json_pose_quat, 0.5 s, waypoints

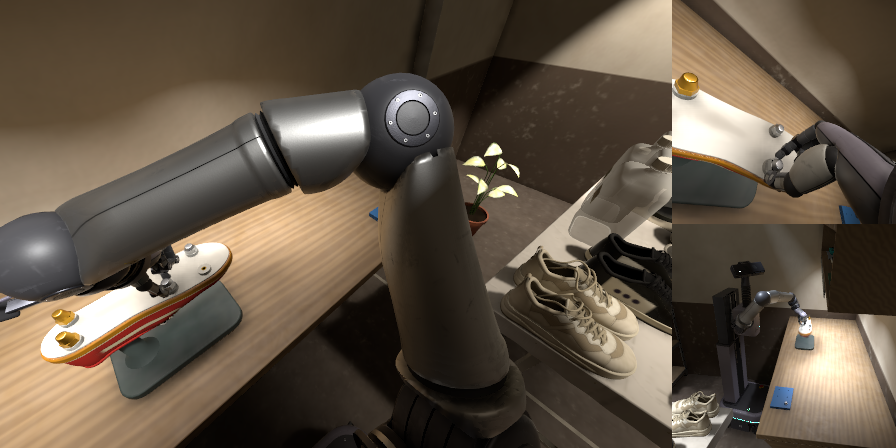R 447 42 175, 0 0 -100, 95 -31 0, 11, tips 11 22 104, 13 53 106, 6 38 53, -9 36 47. Base. Head -36 44. Camera 117 -49 510, 58 -42 -70, -59 -81 0
{"arm": {"position": [0.447, 0.042, 0.175], "rotation": [0.001, -0.810, -0.586, 0.001], "gripper": 0.011, "thumb": [0.011, 0.022, 0.104], "index": [0.013, 0.053, 0.106], "middle": [0.006, 0.038, 0.053], "ring": [-0.009, 0.036, 0.047]}, "base": [0.000, 0.000, 0.000], "head": [-0.630, 0.774]}

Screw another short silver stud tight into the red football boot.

{"arm": {"position": [0.433, 0.032, 0.175], "rotation": [0.001, -0.808, -0.589, 0.001], "gripper": 0.013, "thumb": [0.012, 0.022, 0.104], "index": [0.013, 0.057, 0.105], "middle": [0.006, 0.037, 0.060], "ring": [-0.008, 0.034, 0.054]}, "head": [-0.628, 0.775]}
